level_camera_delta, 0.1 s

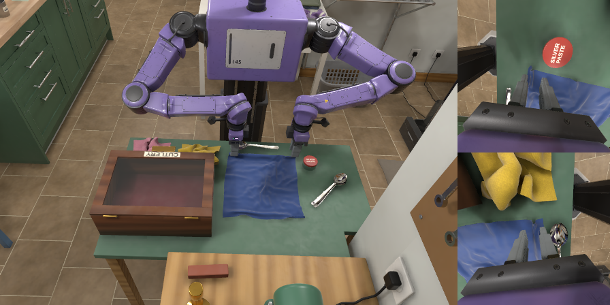R 56 886 835, 0 100 0, 0 0 100, 26. L 285 882 834, 0 100 0, 0 0 -100, 26. Base. Camera 931, 3 73 68, 100 -4 0

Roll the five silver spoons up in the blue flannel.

R507483505500500500500 L512479487500486500500 B500500500
